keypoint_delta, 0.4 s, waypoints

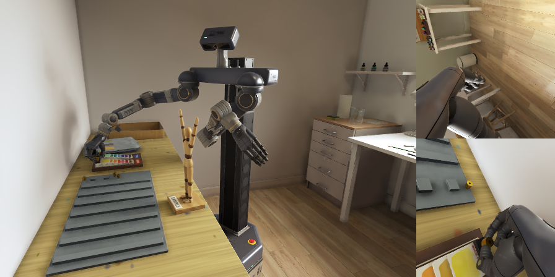R -580 484 1250, 1 100 1, -54 1 -84, 0, tips 17 36 105, 18 59 106, 7 43 70, -10 40 62, -21 40 57. L 205 347 994, 69 65 31, -15 -29 95, 96, tips 15 12 123, 21 -106 124, 4 -106 125, -13 -107 122, -28 -104 102. Base. Camera 533, 0 27 96, 100 -1 0

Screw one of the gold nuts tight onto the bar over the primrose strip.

R502499501502501487495501507t503507496i502492496m500500495r500500496l500500497 L500500500500500500500501500 B500500500
